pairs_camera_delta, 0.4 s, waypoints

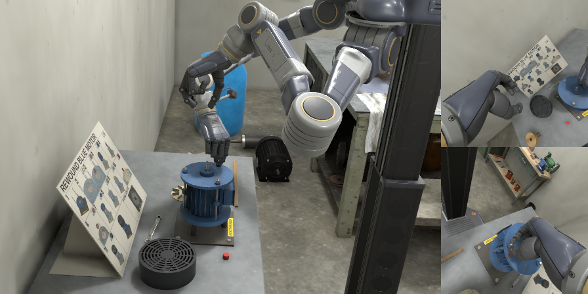R -7 39 1532, -6 90 43, 49 40 -78, 0, tips 15 37 125, 16 58 125, 7 45 69, -10 43 62, -22 41 56. L -43 -106 1216, -8 90 42, 98 15 -14, 26, tips 15 -27 124, 24 -67 125, 7 -67 125, -10 -40 66, -21 -39 59. Base. Camera 898, 5 -90 -43

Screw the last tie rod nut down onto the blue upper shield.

R: position x=+0 y=+0 z=+0 rotation rx=+0.2 ry=-0.5 rz=-0.4 grip=+6 thumb thumb_x=-4 thumb_y=-4 thumb_z=+0 index index_x=+3 index_y=+4 index_z=+0 middle middle_x=+0 middle_y=+0 middle_z=+0 ring ring_x=+0 ring_y=+0 ring_z=+0 little little_x=+0 little_y=+0 little_z=+0 | L: position x=+0 y=+0 z=+0 rotation rx=+0.0 ry=+0.1 rz=+0.1 grip=+1 index index_x=+0 index_y=+0 index_z=-1 middle middle_x=+0 middle_y=+0 middle_z=+0 ring ring_x=+0 ring_y=+0 ring_z=+0 little little_x=+0 little_y=+0 little_z=+0 | base forward=+0 left=+0 turn_left=+0.0
